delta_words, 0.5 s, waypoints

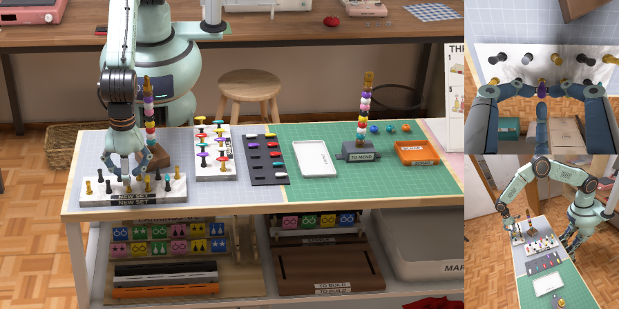R -245 903 1297, 0 100 1, 91 1 -41, 25, tips 0 -21 132, 18 11 133, -18 10 133. Base. Camera 965, 1 54 84, 100 -1 0

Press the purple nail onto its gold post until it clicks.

R up 2 tipaway 0 close 17t500508500i492495500m509495500 B499500500
